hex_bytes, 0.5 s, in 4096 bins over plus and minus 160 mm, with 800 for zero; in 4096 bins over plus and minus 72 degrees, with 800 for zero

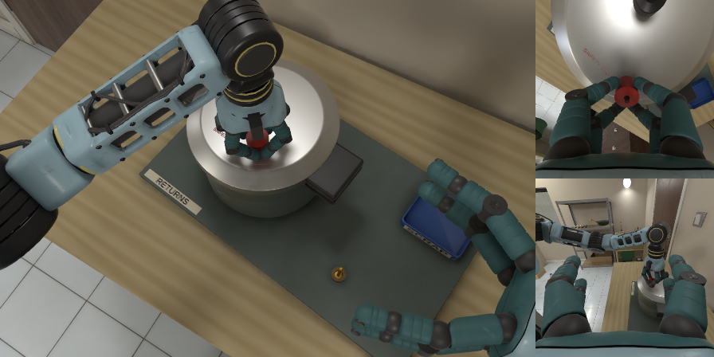R 93 371 98, -86 7 51, 51 4 86, 112, tips 19 -66 131, 19 66 131, -19 66 131, -19 -66 131. L -44 593 316, 0 100 0, 98 0 20, 17, tips 18 19 131, 19 -14 131, -19 -5 131, -19 10 132. Base. Camera 807, -4 92 40, 100 5 0

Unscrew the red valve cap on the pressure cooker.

800800800800800800000800800800800800800800800800800800800800800800800800800FFF80276B7C28008DB7A78008DA787800757798800800800
